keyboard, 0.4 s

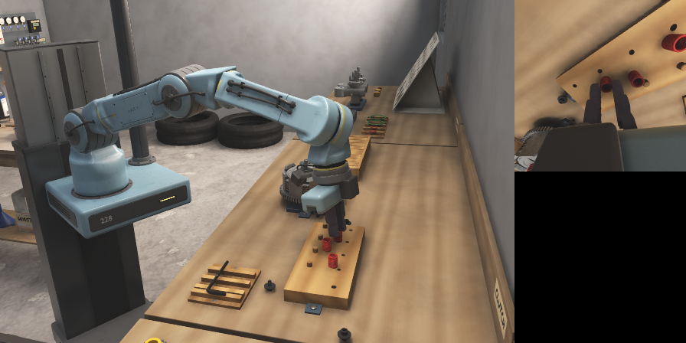R 131 410 788, 13 99 -11, -62 0 -78, 16. Base. Camera 460, -2 35 94, 100 5 0

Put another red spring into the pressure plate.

> r11 w1 x6
